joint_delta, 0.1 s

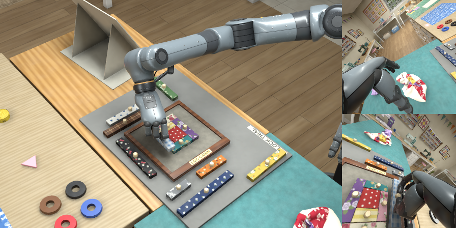R joints 32 66 -6 65 99 -84 -60, 591 -511 72, 5 6 -100, 62 78 8, 2, tips 17 32 108, 25 56 109, 6 45 64, -14 43 56. L joints 101 49 -62 99 -104 94 -110, 505 -30 287, 0 0 -100, -100 0 0, 96, tips 17 13 122, 29 -106 123, 6 -107 125, -18 -107 121. Torso joints 652. Camera 1352 81 1114, -58 -41 -70, -58 81 0

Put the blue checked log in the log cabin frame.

R546487482436491471446498t501505498i500494497m500499501r500500500 L500500500500501501500500
